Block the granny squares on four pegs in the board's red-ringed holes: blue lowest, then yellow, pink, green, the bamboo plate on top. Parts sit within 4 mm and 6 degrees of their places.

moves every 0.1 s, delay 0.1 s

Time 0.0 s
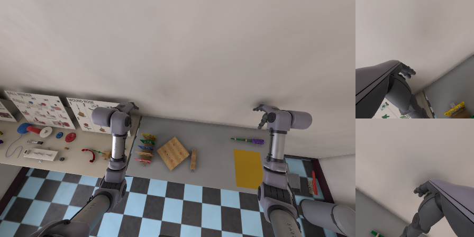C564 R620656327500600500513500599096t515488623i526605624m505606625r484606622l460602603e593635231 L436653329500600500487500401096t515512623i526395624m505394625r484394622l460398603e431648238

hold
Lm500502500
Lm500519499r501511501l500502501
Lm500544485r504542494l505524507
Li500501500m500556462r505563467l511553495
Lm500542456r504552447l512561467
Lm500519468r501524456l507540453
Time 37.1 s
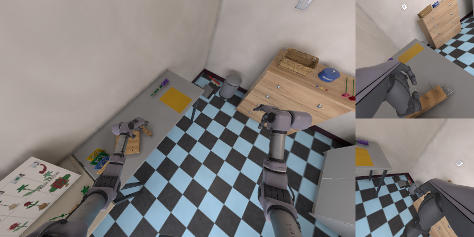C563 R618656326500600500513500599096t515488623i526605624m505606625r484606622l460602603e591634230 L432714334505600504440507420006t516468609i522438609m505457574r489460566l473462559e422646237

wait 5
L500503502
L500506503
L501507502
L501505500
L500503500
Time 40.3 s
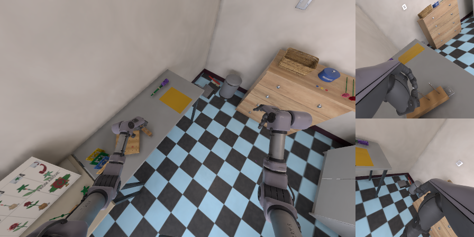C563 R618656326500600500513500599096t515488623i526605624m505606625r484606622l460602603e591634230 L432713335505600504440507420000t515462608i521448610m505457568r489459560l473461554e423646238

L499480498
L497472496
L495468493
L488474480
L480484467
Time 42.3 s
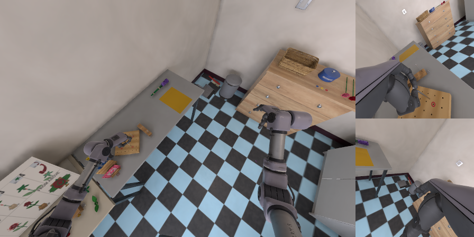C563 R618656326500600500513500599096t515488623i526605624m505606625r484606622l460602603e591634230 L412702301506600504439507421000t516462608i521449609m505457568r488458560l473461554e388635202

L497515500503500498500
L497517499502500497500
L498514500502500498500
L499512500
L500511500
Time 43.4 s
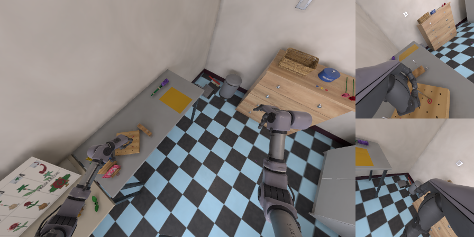C563 R618656326500600500513500599096t515488623i526605624m505606625r484606622l460602603e591634230 L411711301509599508440512421000t516462608i521449609m505457568r488458559l473461554e392638203

hold
L500491500
L500482500
L501480500
L503484500
L503490499
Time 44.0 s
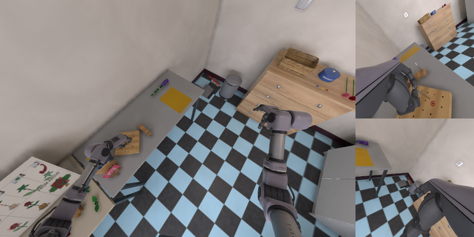C563 R618656326500600500513500599096t515488623i526605624m505606625r484606622l460602603e591634230 L411705301509599508440512421000t516462608i521449609m505457568r488458559l473461554e389636202

L501496499
hold
hold
hold
L499507501500500503500t501497499i500502499
L498514501500499505500
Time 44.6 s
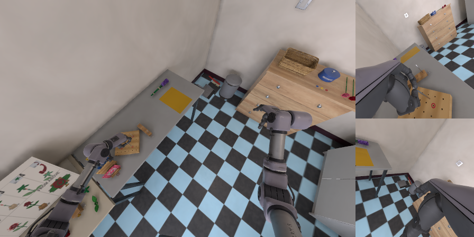C563 R618656326500600500513500599096t515488623i526605624m505606625r484606622l460602603e591634230 L412702300509599508440512421000t516462608i521449609m505457568r488458559l473461554e387634201

L499515500500499504500
L499513499500500503500
L498511500
L500509500
L500505500
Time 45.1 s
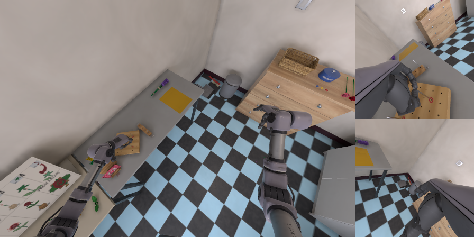C563 R618656326500600500513500599096t515488623i526605624m505606625r484606622l460602603e591634230 L411709300503600508439508421000t516462608i521448609m505457568r488458559l473461554e393639202

L500502500
hold
hold
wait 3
L499501500
hold
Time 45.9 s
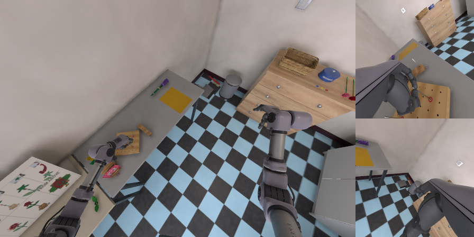C563 R618656326500600500513500599096t515488623i526605624m505606625r484606622l460602603e591634230 L411711301503600508439508421000t516462608i521448609m505457568r488458559l473461554e394639202

L499502501
L500503501
L500504500
L500504500
L500502500
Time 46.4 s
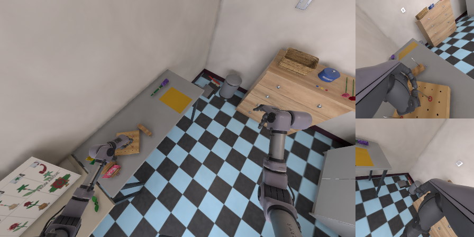C563 R618656326500600500513500599096t515488623i526605624m505606625r484606622l460602603e591634230 L410712301503600508439508421000t516462608i521448609m505457568r488458559l473461554e394640203

hold
hold
L500503500
L500507500
L500508500
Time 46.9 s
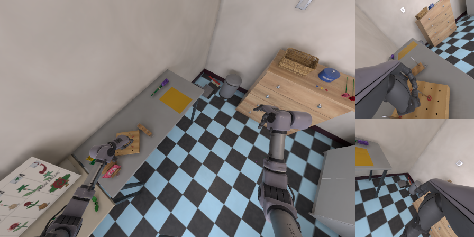C563 R618656326500600500513500599096t515488623i526605624m505606625r484606622l460602603e591634230 L410714301503600508439508421000t516462608i521448609m505457568r488458559l473461554e395640203

L500507500
L500505500
L500504500t500498499i500502499
Lt500499500i500501500
Lt500501500i500499500
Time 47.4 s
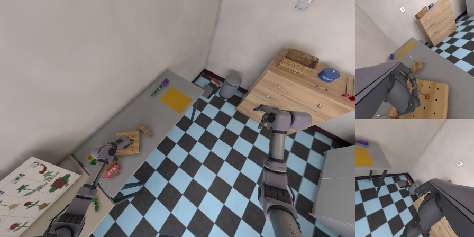C563 R618656326500600500513500599096t515488623i526605624m505606625r484606622l460602603e591634230 L410716301503600508439508421000t516462608i521448609m505457568r488458559l473461554e397641204

hold
Lt500501500i500499500
Lt500501500i500499500
Lt500504500i500497500
Lt501506500i501492500m500500502r500501502l500500502
